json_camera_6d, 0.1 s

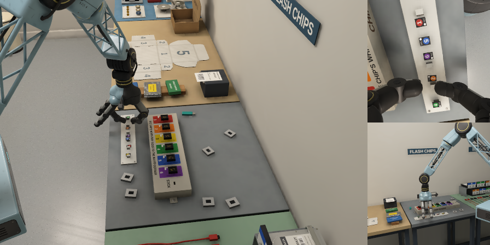R -216 -2 1368, -1 79 62, -100 -7 7, 17, tips 0 -22 158, 30 116 164, 0 19 160, -30 124 157. Camera 899, 1 -78 -62
{"arm": {"position": [-0.216, -0.002, 1.368], "rotation": [-0.092, 0.616, -0.783, -0.996, -0.065, 0.065], "gripper": 0.017, "thumb": [0.000, -0.022, 0.158], "index": [0.030, 0.116, 0.164], "middle": [0.000, 0.019, 0.160], "ring": [-0.030, 0.124, 0.157]}}

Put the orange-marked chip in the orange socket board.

{"arm": {"position": [-0.224, 0.001, 1.381], "rotation": [0.026, 0.626, -0.780, -1.000, 0.009, -0.027], "gripper": 0.017, "thumb": [0.000, -0.022, 0.157], "index": [0.030, 0.122, 0.159], "middle": [0.000, 0.019, 0.160], "ring": [-0.030, 0.125, 0.156]}}
